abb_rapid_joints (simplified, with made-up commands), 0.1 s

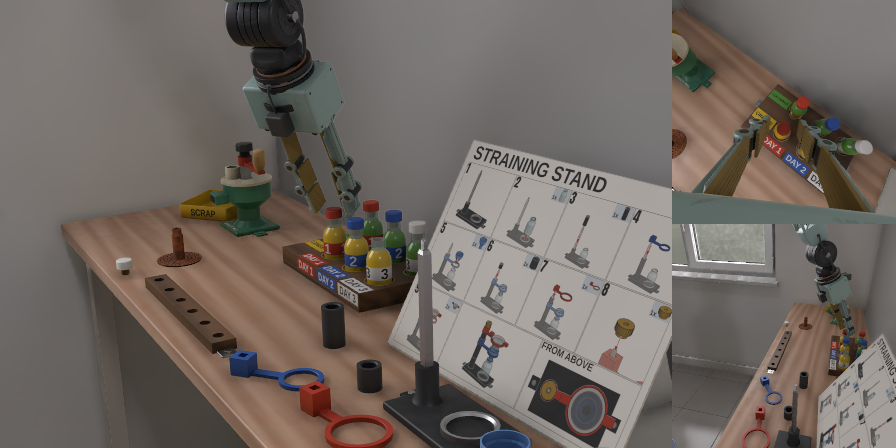R joints -31 61 88 -1 5 1, 899 527 128, 37 23 -90, 52 -86 0, 55. Torso joints 260. Base. Camera 230 -920 554, 40 87 -28, 90 -43 -5
MoveAbsJ [-31.3,60.8,88.4,-1.3,4.9,1.5], v10, fine, tool0;
g_MoveTo 54.9;
Set_torso [259.8];
Set_base [0.0,0.0,0.0];

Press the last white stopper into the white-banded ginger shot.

MoveAbsJ [-31.6,59.6,89.1,-0.2,5.4,0.2], v80, fine, tool0;
Set_base [0.0,0.2,0.0];
